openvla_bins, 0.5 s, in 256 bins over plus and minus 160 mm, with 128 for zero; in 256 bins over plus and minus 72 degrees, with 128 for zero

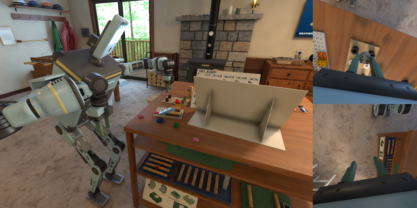R -225 109 681, 1 90 43, 24 -42 87, 50. L 92 -118 1287, 0 90 44, 32 -42 85, 30. Base. Camera 540, 0 -90 -43

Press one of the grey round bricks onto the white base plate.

128 128 128 128 128 128 117 93 168 50 128 123 125 0 128 128 128
